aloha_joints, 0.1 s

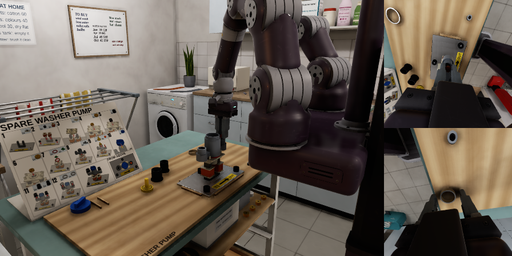R joints 27 36 39 113 0 -7 -117, 287 -304 32, -1 1 -100, 100 0 -1, 56. L joints -40 19 41 84 0 36 -50, 363 -65 168, 0 0 -100, -100 0 0, 14. Torso joints 827. Base. Camera -159 744 482, 61 -74 -29, -77 -63 -1
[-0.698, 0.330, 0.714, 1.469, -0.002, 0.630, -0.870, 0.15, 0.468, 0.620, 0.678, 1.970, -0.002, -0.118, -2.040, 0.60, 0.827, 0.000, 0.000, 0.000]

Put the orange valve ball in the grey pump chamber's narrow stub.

[-0.697, 0.335, 0.721, 1.470, -0.002, 0.614, -0.870, 0.10, 0.467, 0.631, 0.686, 1.963, 0.000, -0.133, -2.040, 0.60, 0.827, 0.000, 0.000, 0.000]
